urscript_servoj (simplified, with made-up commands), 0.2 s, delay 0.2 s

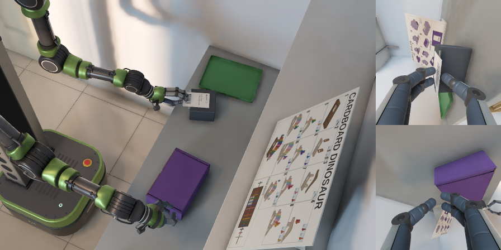R joints 5 32 66 20 -46 -153, 784 -164 928, 28 59 -76, -91 40 -2, 8, tips 0 -13 145, 12 12 147, -12 13 147. L joints 10 -7 96 -9 -48 13, 608 352 856, 93 34 -14, -13 -5 -99, 11, tips 0 14 145, 12 -14 147, -12 -14 146. Torso joints 638. Base. Camera 1024 -696 2471, -18 49 -85, 91 40 4
right: servoj([0.0789, 0.5634, 1.1598, 0.3545, -0.8081, -2.6650])
right: rq_move(238)
right: set_thumb([0.000, -0.013, 0.145])
right: set_index([0.012, 0.012, 0.147])
right: set_middle([-0.012, 0.013, 0.147])
left: servoj([0.1786, -0.1223, 1.6749, -0.1538, -0.8347, 0.2336])
left: rq_move(232)
left: set_thumb([0.000, 0.014, 0.145])
left: set_index([0.012, -0.014, 0.147])
left: set_middle([-0.012, -0.014, 0.146])
set_torso([0.638])
set_base([0.000, 0.000, 0.0000])

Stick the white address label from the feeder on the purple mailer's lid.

right: set_index([0.012, 0.012, 0.146])
right: set_middle([-0.012, 0.012, 0.146])
left: rq_move(255)
left: set_thumb([0.000, 0.006, 0.146])
left: set_index([0.012, -0.006, 0.147])
left: set_middle([-0.012, -0.006, 0.147])
set_base([0.000, 0.000, -0.0001])
